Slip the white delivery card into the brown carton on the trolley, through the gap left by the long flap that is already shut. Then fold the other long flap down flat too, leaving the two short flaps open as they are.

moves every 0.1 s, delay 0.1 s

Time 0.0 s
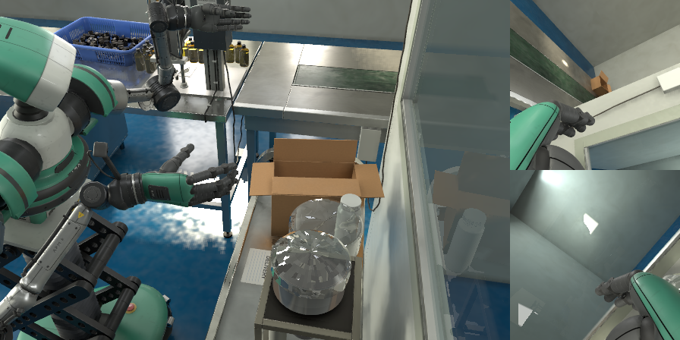C538 R473633431565495576576497435096t515488623i521606624m504606625r487607622l472604602e371684364 L484607566594493468467474409096t515512623i521394624m504394625r487393622l472396602e418681590

hold
Lm500502500
Li498500500m500519499r500511501l500502501
Li496500500m500544485r500542494l502524507
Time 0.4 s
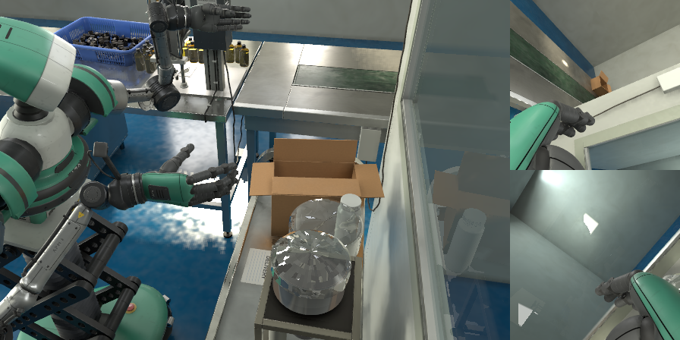C538 R473633431565495576576497435096t515488623i521606624m504606625r487607622l472604602e371684364 L484607566594493468467474409096t515512623i521394624m504395625r487393622l472396602e418681590

Li495500500m502556462r502564467l506554496
Lm502543456r503553448l507562468
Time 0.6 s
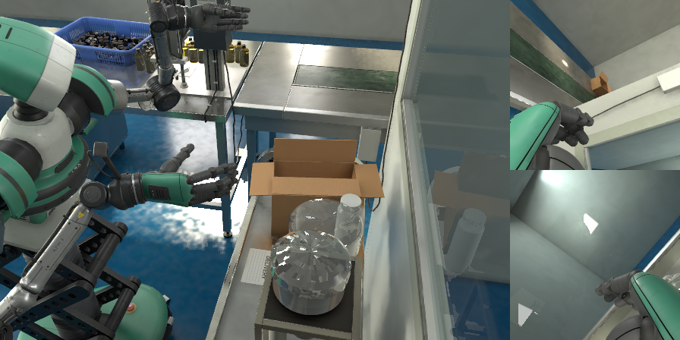C538 R473633431565495576576497435096t515488623i521606624m504606625r487607622l472604602e371684364 L484607566594493468467474409087t515512623i518395624m504426618r487420621l473409608e418681590

Li498500500m502519467r502525452l504540454
Lm501505486
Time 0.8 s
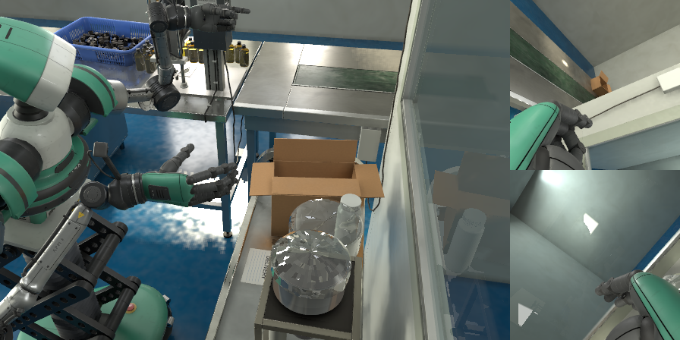C538 R473633431565495576576497435096t515488623i521606624m504606625r487607622l472604602e371684364 L484607566594493468467474409072t515512623i516396624m506455586r490460582l478458588e418681590

Lm500502493l501500485
L500500500i499501500m500500495r500500497l501500494
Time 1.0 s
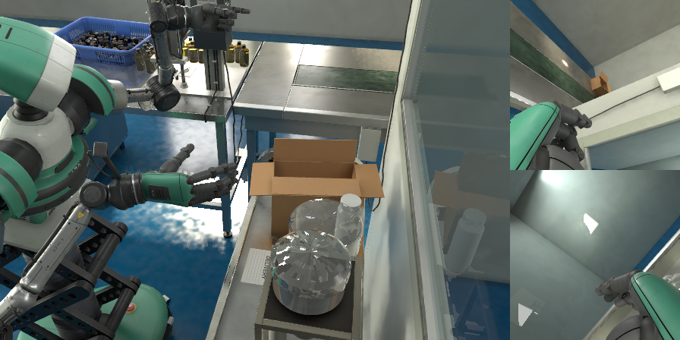C538 R473633431565495576576497435096t515488623i521606624m504606625r487607622l472604602e371684364 L484607566594493468467474409072t515512623i516395624m506456579r490460568l478461564e418681590

L501501497501501500500t500494501i499506501l501500496
L502504491502503501500t500489501i500511501
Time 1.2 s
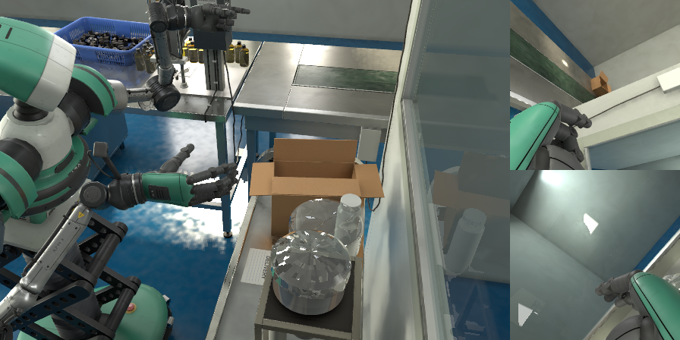C538 R473633431565495576576497435096t515488623i521606624m504606625r487607622l472604602e371684364 L484607566594493468467474409071t515512623i515396624m506457575r490460566l479461562e418681590

L505509482505505502500t500488501i500514501
L508513472508508503500t500489500i500506500
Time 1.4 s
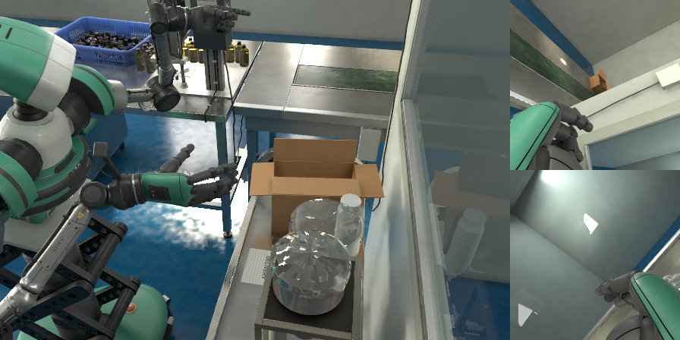C538 R473633431565495576576497435096t515488623i521606624m504606625r487607622l472604602e371684364 L485608564594494465465475410059t515504624i515404625m506456574r490460566l479461560e418682590

L512518462510511503500t500494500i500505500
L514521455512513504500i500503500e501502498
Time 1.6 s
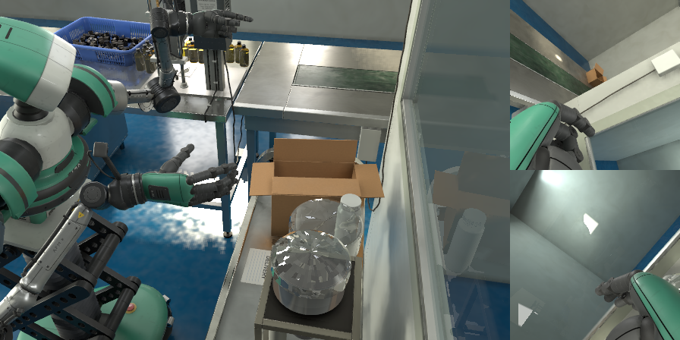C538 R473633431565495576576497435096t515488623i521606624m504606625r487607622l472604602e371684364 L487611557591499459460480411051t515498624i515409625m506456574r490460566l479461560e418683590

L515523451513514505500t500493501i500509501m500500499r500500499l500500499e503500498
L515523450514514505500t500499500i500501500m500501500r500500501l501500500e506498496
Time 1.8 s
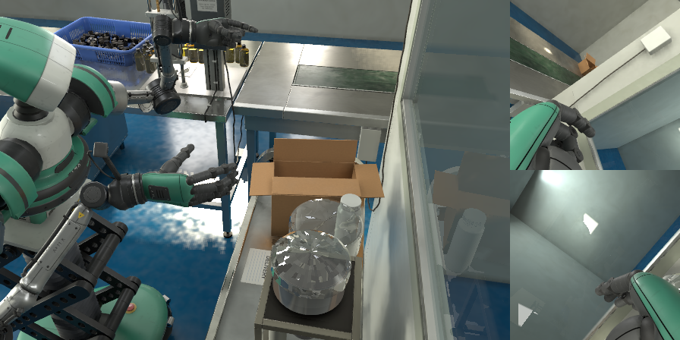C538 R473633431565495576576497435096t515488623i521606624m504606625r487607622l472604602e371684364 L490616548587505451452486413048t515497624i515411625m506456574r490460566l479461560e419683589

L515523449513515505500r500500501l501500500e509499492
L515523449513515505500m500500501r500500501e511499490
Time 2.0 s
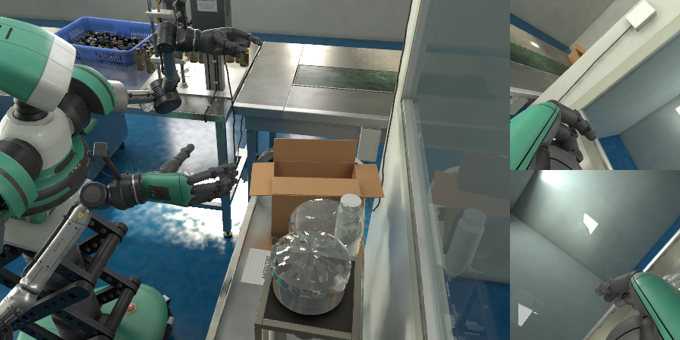C538 R473633431565495576576497435096t515488623i521606624m504606625r487607622l472604602e371684364 L493621537582514444445493417043t515494625i515414626m506457574r490460566l479461559e420683588

L515524449514515505500e513499487
L515524449514515504500e515499485
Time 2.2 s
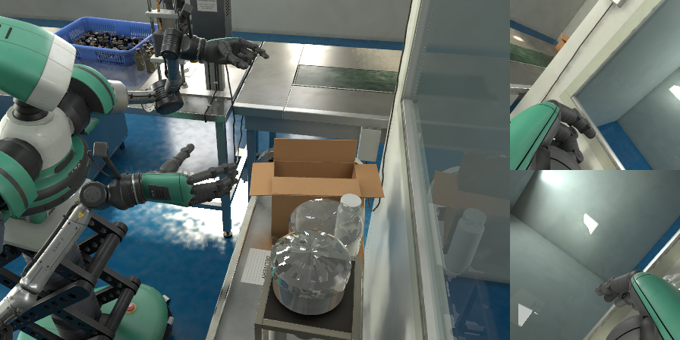C538 R473633431565495576576497435096t515488623i521606624m504606625r487607622l472604602e371684364 L496626526575522438436498423046t515495624i515411625m506457574r490460566l479461560e422683586

L511525450514515504500e514500484
L507526451513514505500e514500483
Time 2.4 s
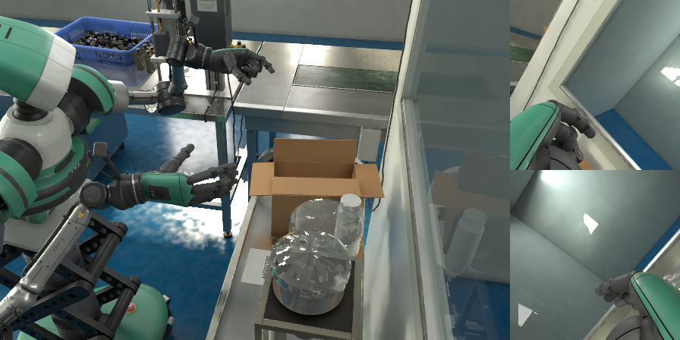C538 R473633431565495576576497435096t515488623i521606624m504606625r487607622l472604602e371684364 L499632516567530433429503430047t515496624i515411625m506456574r490460566l479461560e425682583

L501528452513514505500
L496530452514515505500
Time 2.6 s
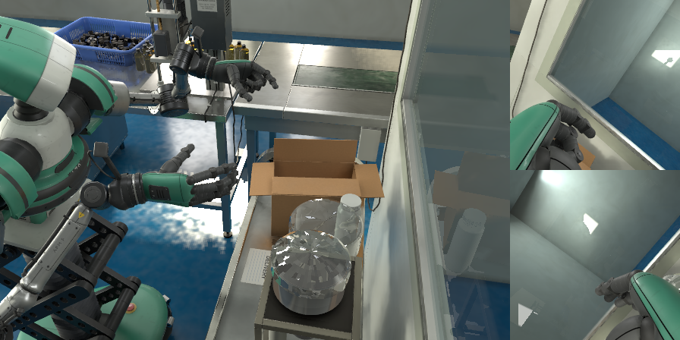C538 R473633431565495576576497435096t515488623i521606624m504606625r487607622l472604602e371684364 L500637506560539430422507438047t515496624i515411625m506456574r490460566l479461560e428682579

L492531452514515505500
L490532453514515505500
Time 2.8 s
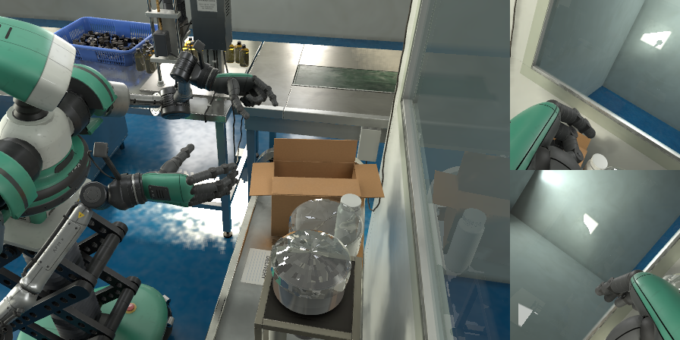C538 R473633431565495576576497435096t515488623i521606624m504606625r487607622l472604602e371684364 L498644496550548429416510447047t515496624i515411625m506456574r490460566l479461560e430683576

L490533453513514505500e511501481
L490532453513514504500
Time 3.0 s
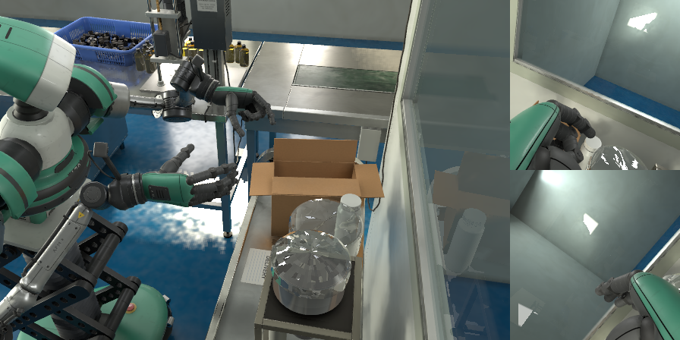C538 R473633431565495576576497435096t515488623i521606624m504606625r487607622l472604602e371684364 L496651486541557429410511457047t515496624i515411625m506456574r490460566l479461560e433684572

L490532453513515504500
L489532453514515505500
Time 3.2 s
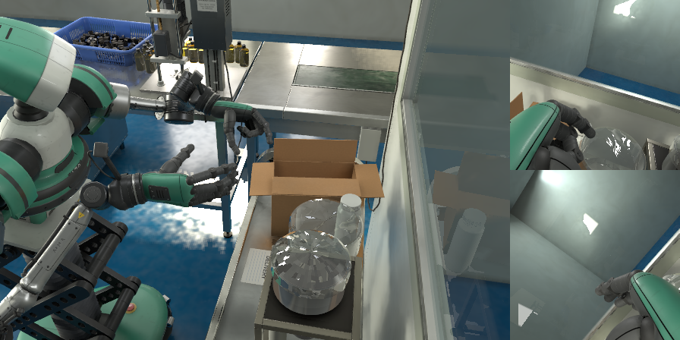C538 R473633431565495576576497435096t515488623i521606624m504606625r487607622l472604602e371684364 L494658476533565431406512467047t515496624i515411625m506456574r490460566l479461560e435684567

L491534456514514505500
L494537461513514505500
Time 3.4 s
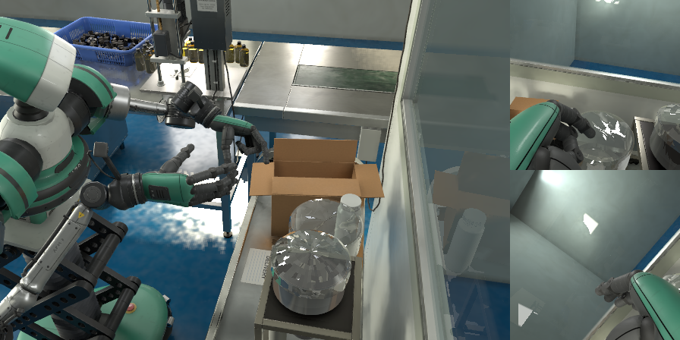C538 R473633431565495576576497435096t515488623i521606624m504606625r487607622l472604602e371684364 L491665467523572435403512478047t515496624i515411625m506456574r490460566l479461560e437684562

L499542471512513504500e503503486
L503547481511512504500e500504493
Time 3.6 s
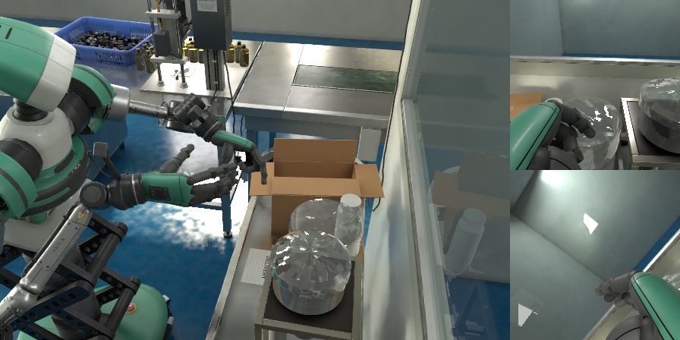C538 R473633431565495576576497435096t515488623i521606624m504606625r487607622l472604602e371684364 L490674459514579440401510489047t515496624i515411625m506456574r490460566l479461560e439684556

L507552490511512504500
L511556496510511504500
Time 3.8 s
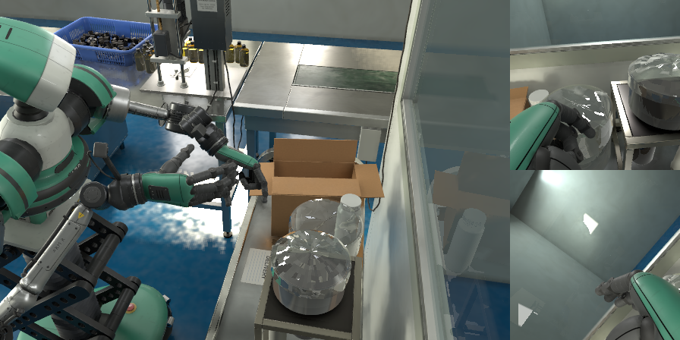C538 R473633431565495576576497435096t515488623i521606624m504606625r487607622l472604602e371684364 L491684456507584446400507498047t515496624i515411625m506456574r490460566l479461560e439685555

L512557499510511504500
L512557500510510503500
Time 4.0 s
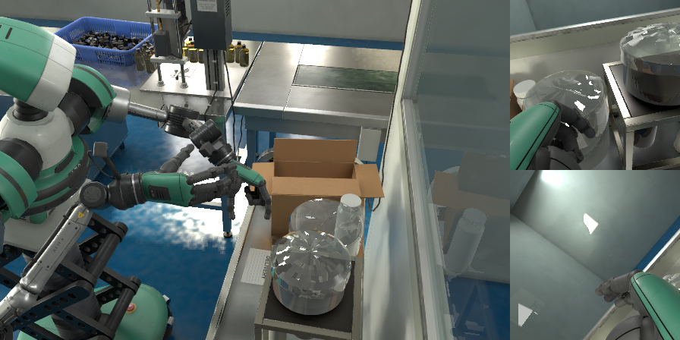C538 R473633431565495576576497435096t515488623i521606624m504606625r487607622l472604602e371684364 L493696456501588452400504506047t515496624i515411625m506456574r490460566l479461560e438687554

L511554500508509502500e497507498
L509552501506507502500
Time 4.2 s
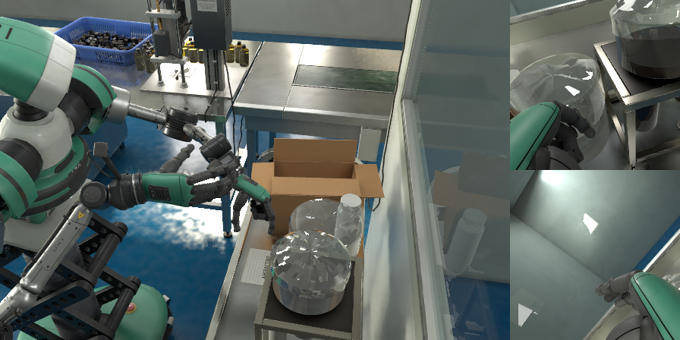C538 R473633431565495576576497435096t515488623i521606624m504606625r487607622l472604602e371684364 L495708456495591458401501514047t515496624i515411625m506456574r490460566l479461560e437689554

L507549502504504502500
L505546502502502501500
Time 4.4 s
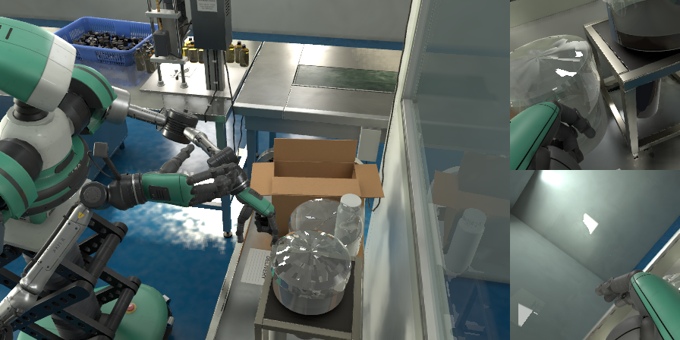C538 R473633431565495576576497435096t515488623i521606624m504606625r487607622l472604602e371684364 L497718456492592462402499519047t515496624i515411625m506456574r490460566l479461560e437691553

L505541503
L504535503
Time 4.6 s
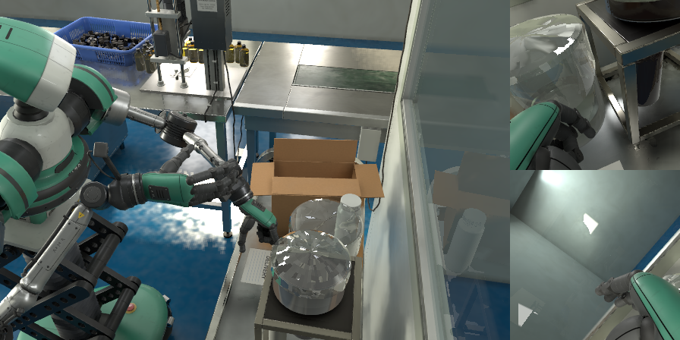C538 R473633431565495576576497435096t515488623i521606624m504606625r487607622l472604602e371684364 L498728456491593463402498520047t515496624i515411625m506456574r490460566l479461560e435693552

L503527503
L501519502
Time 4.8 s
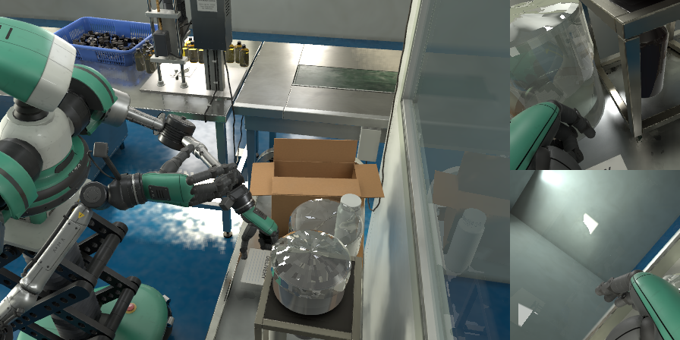C538 R473633431565495576576497435096t515488623i521606624m504606625r487607622l472604602e371684364 L499735457491593463402498520047t515496624i515411625m506456574r490460566l479461560e434696552

L501510501
hold
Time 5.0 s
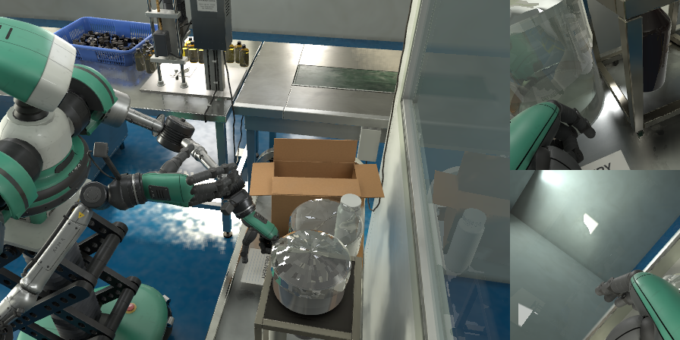C538 R473633431565495576576497435096t515488623i521606624m504606625r487607622l472604602e371684364 L499738457491593463402498520047t515496624i515411625m506456574r490460566l479461560e433697552

hold
hold
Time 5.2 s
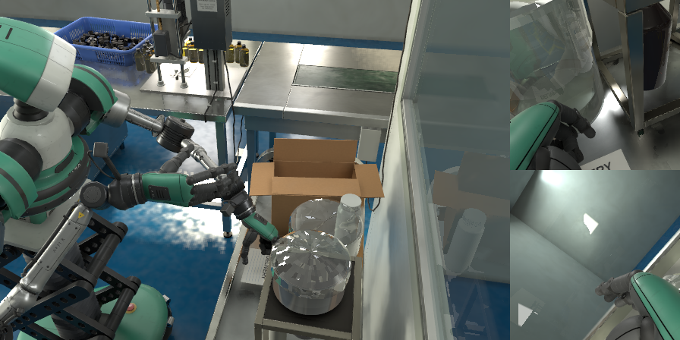C538 R473633431565495576576497435096t515488623i521606624m504606625r487607622l472604602e371684364 L499738457491593463402498519047t515496624i515411625m506456574r490460566l479461560e432698552

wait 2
L499503503
L498508509
L497512513
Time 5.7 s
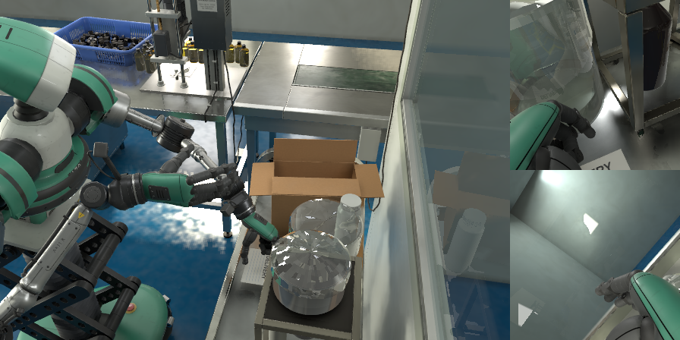C538 R473633431565495576576497435096t515488623i521606624m504606625r487607622l472604602e371684364 L499739458491593463402499519047t515496624i515411625m506456574r490460566l479461560e432698552

L497512515501500500500
L496512513
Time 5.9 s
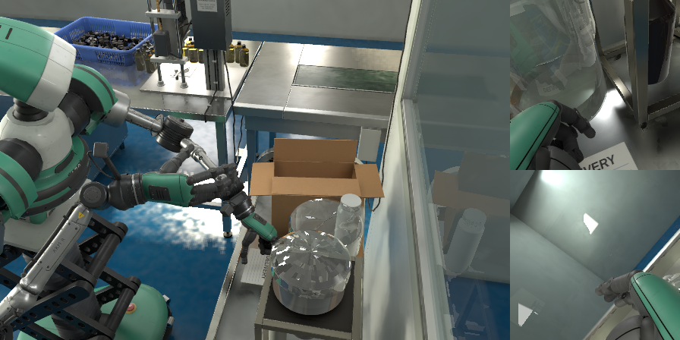C538 R473633431565495576576497435096t515488623i521606624m504606625r487607622l472604602e371684364 L499741460491593463402498519047t515496624i515411625m506456574r490460566l479461560e431699554

L497512511
L498513507
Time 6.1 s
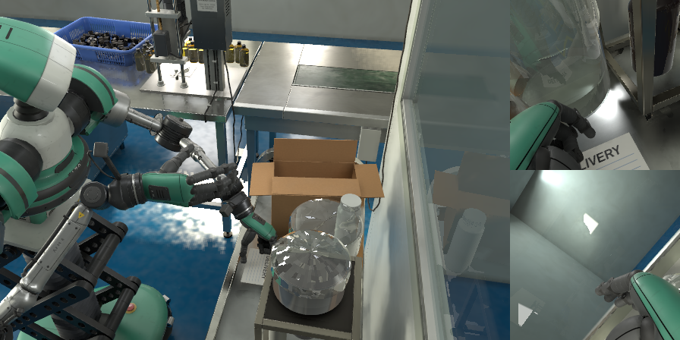C538 R473633431565495576576497435096t515488623i521606624m504606625r487607622l472604602e371684364 L498744463491593464402498519047t515496624i515411625m506456574r490460566l479461560e430699556

L499513503
L500510500
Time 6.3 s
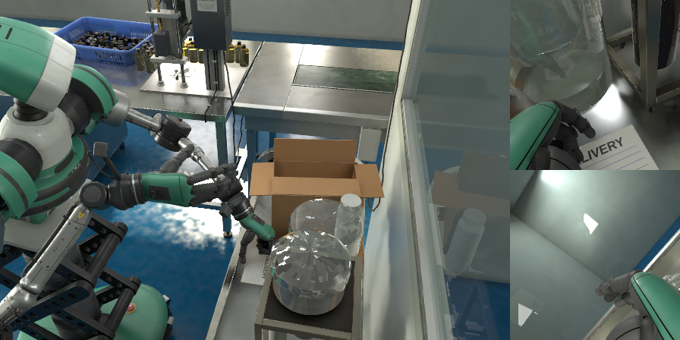C538 R473633431565495576576497435096t515488623i521606624m504606625r487607622l472604602e371684364 L497746465491593464402498519047t515496624i515411625m506456574r490460566l479461560e429700558

L499507499
L499506499
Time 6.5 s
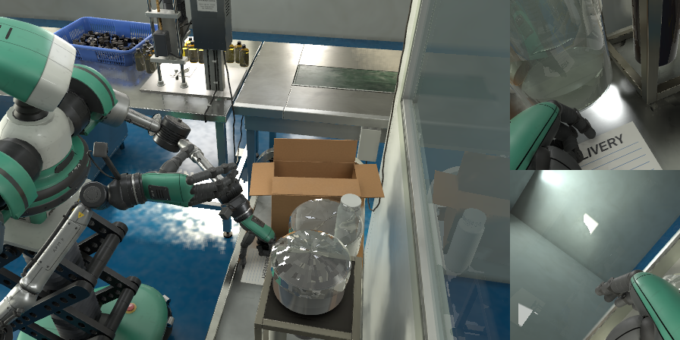C538 R473633431565495576576497435096t515488623i521606624m504606625r487607622l472604602e371684364 L498748465492593464402499519046t515496624i515412625m506456574r490460566l479461560e428701557

R501500500 L499505500i500498500
L499504500
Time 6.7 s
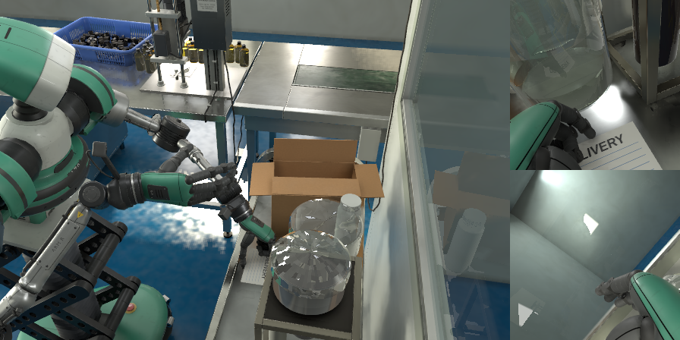C538 R473633431565495576576497435096t515488623i521606624m504606625r487607622l472604602e371684364 L498748465493593464402500519046t515496624i515412625m506456574r490460566l479461560e428701557

hold
hold
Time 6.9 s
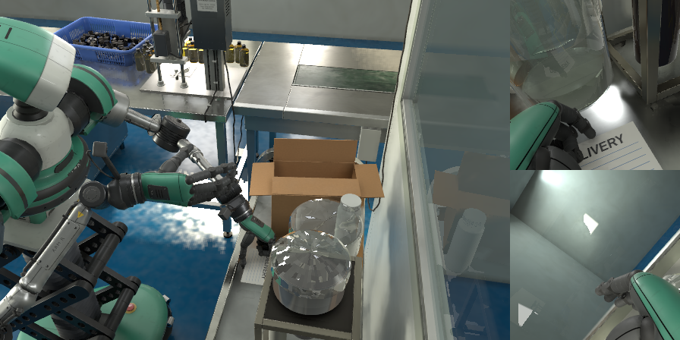C538 R473633431565495576576497435096t515488623i521606624m504606625r487607622l472604602e371684364 L498748465493593464402500519047t515496624i515412625m506456574r490460566l479461560e428701558

L499504500500500501500t499496500i499504500
L499504500500500500500t500494500i500506500
hold
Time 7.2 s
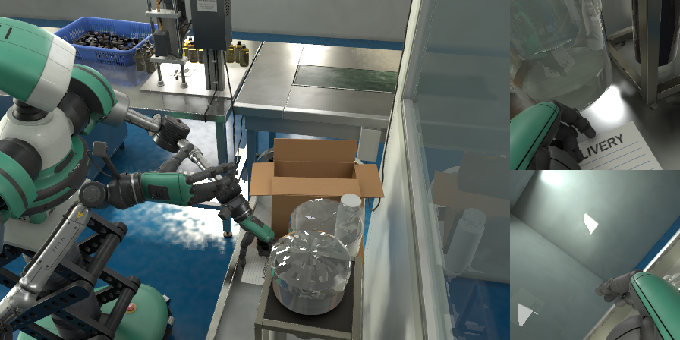C538 R473633431565495576576497435096t515488623i521606624m504606625r487607622l472604602e371684364 L497748465493593464402500519047t515496624i515412625m506456574r490460566l479461560e428701558

Li500506500
L500504500t500494500i500505500
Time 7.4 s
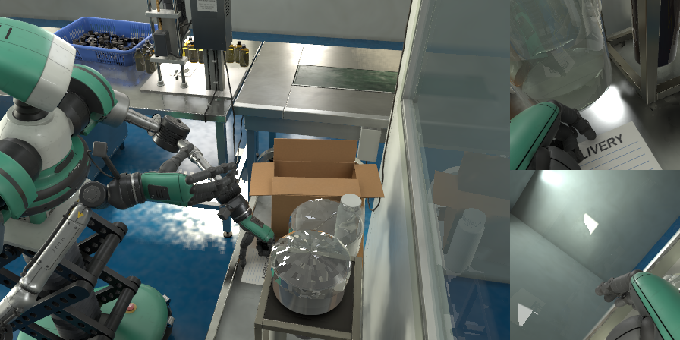C538 R473633431565495576576497435096t515488623i521606624m504606625r487607622l472604602e371684364 L497748465493593463402500519044t516494624i515415625m506456574r490460566l479461560e428701558

hold
Lt499495500
